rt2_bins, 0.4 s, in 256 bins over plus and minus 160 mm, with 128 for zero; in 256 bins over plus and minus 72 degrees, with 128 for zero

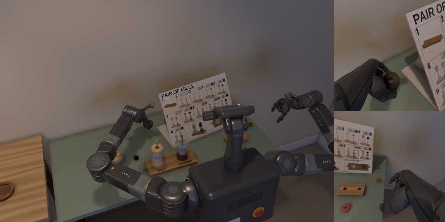R 370 -471 173, 11 37 -92, 95 -30 0, 44, tips 16 6 124, 15 87 126, 6 43 74, -10 41 66, -21 40 59. L 627 137 112, -4 -38 -92, -99 11 0, 32, tips 15 -15 124, 15 -79 125, 7 -44 64, -10 -41 57, -21 -41 53. Base. Camera -531 452 1164, 73 -27 -63, -36 -93 -2

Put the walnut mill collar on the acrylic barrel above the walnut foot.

0 128 128 128 128 128 128 138 128 128 128 128 128 128 128 128 128 128 128 128 128 128 128 74 98 176 128 128 118 211 128 128 128 128 128 128 128 127 128 127 127 128 128 127 127 128 128 128
